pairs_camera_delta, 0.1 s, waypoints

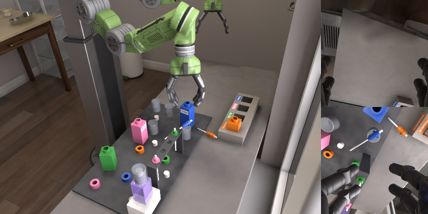R 82 -21 871, 6 91 40, 100 -4 -7, 45, tips 18 -31 147, 18 30 147, -18 31 147, -18 -31 147. L 254 -381 1342, 3 89 45, 98 5 -18, 126, tips 18 74 147, 18 -74 147, -18 -74 147, -18 74 147. Base. Camera 1453, -6 -80 -59

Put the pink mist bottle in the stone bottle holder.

R: position x=-53 y=+6 z=+16 rotation rx=+6.3 ry=+20.6 rz=+14.5 grip=+1 thumb thumb_x=+0 thumb_y=-1 thumb_z=+0 index index_x=+0 index_y=+0 index_z=+0 middle middle_x=+0 middle_y=+0 middle_z=+0 ring ring_x=+0 ring_y=+0 ring_z=+0 | L: position x=+0 y=+1 z=-1 rotation rx=-0.1 ry=+0.2 rz=+0.3 | base forward=+0 left=+0 turn_left=+0.0
